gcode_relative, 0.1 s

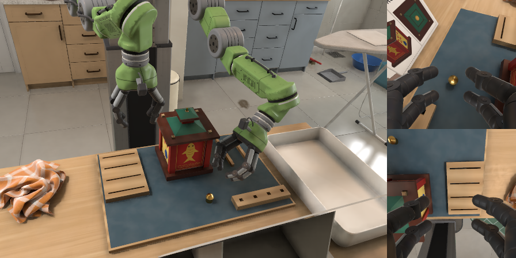R 509 -121 241, -1 0 -100, 0 -100 0, 54, tips 18 -35 147, 18 35 147, -18 35 147, -18 -35 147. L 628 91 116, 25 -68 -69, -94 -34 0, 34, tips 18 25 146, 18 -25 146, -18 -25 146, -18 25 146. Base. Camera 1149 -234 679, -75 31 -59, 33 94 8

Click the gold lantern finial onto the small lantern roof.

T1 G91 G1 X6.2 Y-20.4 Z-5.6 A0.0 B0.0 C0.0 S53.6
T2 G91 G1 X1.4 Y-5.9 Z-5.3 A-0.3 B-0.1 C-0.4 S34.5
